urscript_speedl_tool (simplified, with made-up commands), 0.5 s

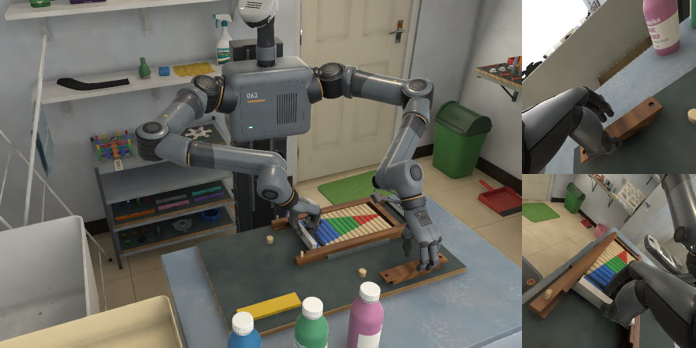R 106 813 1026, 2 100 -3, 92 0 39, 9, tips 16 33 123, 25 59 125, 6 58 125, -14 43 56. L 383 801 881, 0 100 0, -38 0 92, 40, tips 16 -19 123, 26 -75 124, 6 -75 125, -13 -41 66. Base. Camera 1748, -1 52 86, 100 2 0

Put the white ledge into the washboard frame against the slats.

right: speedl(in_tool([-0.002, 0.030, 0.000, 0.00, 0.00, 0.00]), a=5)
right: rq_move(255)
right: set_thumb([0.000, 0.000, 0.000])
right: set_index([0.000, 0.000, 0.000])
right: set_middle([0.000, 0.000, 0.000])
right: set_ring([0.000, 0.000, 0.000])
left: speedl(in_tool([0.000, 0.000, 0.000, 0.00, 0.00, 0.00]), a=5)
left: rq_move(149)
left: set_thumb([0.000, 0.000, 0.000])
left: set_index([0.000, 0.000, 0.000])
left: set_middle([0.000, 0.000, 0.000])
left: set_ring([0.000, 0.000, 0.000])
set_base([0.000, 0.000, 0.000])
